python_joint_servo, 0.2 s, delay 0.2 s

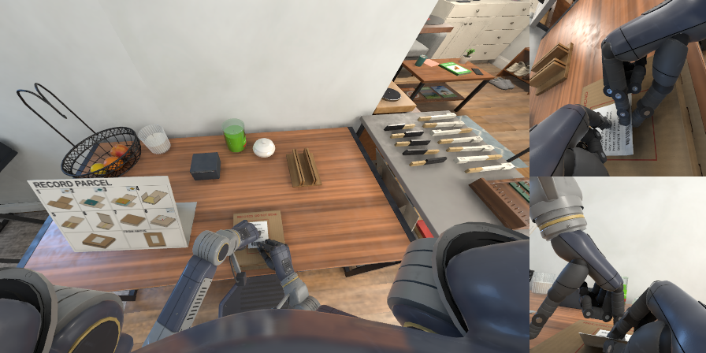R joints -43 -35 -16 84 42 54 -9, 259 -5 48, 61 59 -52, 71 -12 69, 0, tips 17 39 124, 17 50 125, 7 44 65, -10 42 58, -22 42 52. L joints -11 -23 -17 117 4 -65 -40, 280 47 40, 10 19 -98, -49 86 12, 73, tips 15 11 123, 13 -110 122, 6 -44 74, -10 -40 67, -21 -39 60. Torso joints 585. Base. Camera 101 -7 711, 57 -5 -82, -9 -100 0
right.servo_j([-0.759, -0.613, -0.277, 1.467, 0.726, 0.942, -0.153])
right.gripper.move(0.000)
right.move_thumb(0.017, 0.039, 0.124)
right.move_index(0.017, 0.050, 0.125)
right.move_middle(0.007, 0.044, 0.065)
right.move_ring(-0.010, 0.042, 0.058)
right.move_little(-0.022, 0.042, 0.052)
left.servo_j([-0.200, -0.398, -0.294, 2.042, 0.063, -1.135, -0.694])
left.gripper.move(0.073)
left.move_thumb(0.015, 0.011, 0.123)
left.move_index(0.013, -0.110, 0.122)
left.move_middle(0.006, -0.044, 0.074)
left.move_ring(-0.010, -0.040, 0.067)
left.move_little(-0.021, -0.039, 0.060)
torso.move(0.585)
base.move(0.000, 0.000, 0.000)

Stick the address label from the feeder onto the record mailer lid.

right.servo_j([-0.758, -0.612, -0.274, 1.466, 0.728, 0.939, -0.154])
right.move_thumb(0.016, 0.053, 0.119)
right.move_index(0.019, 0.039, 0.120)
right.move_middle(0.007, 0.045, 0.064)
right.move_ring(-0.010, 0.043, 0.056)
right.move_little(-0.022, 0.042, 0.051)
left.servo_j([-0.204, -0.408, -0.300, 2.038, 0.052, -1.140, -0.690])
left.gripper.move(0.058)
left.move_index(0.019, -0.102, 0.125)
